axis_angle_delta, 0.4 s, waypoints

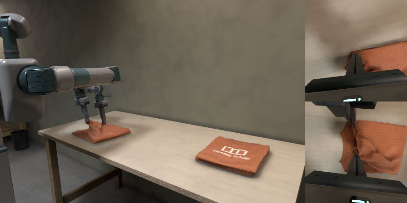R 512 116 87, 12 -11 -99, -13 -99 9, 3. L 667 127 34, 0 -19 -98, -10 -98 19, 2. Base. Camera -356 -1199 503, 76 62 -19, 63 -78 -3

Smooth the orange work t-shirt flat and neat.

right position: -3.0 2.0 -3.4; rotation: -0.79 0.58 0.22 3.6; gripper: 0.0
left position: 0.0 0.0 0.0; gripper: 0.0
base: 0.0 0.0 0.0
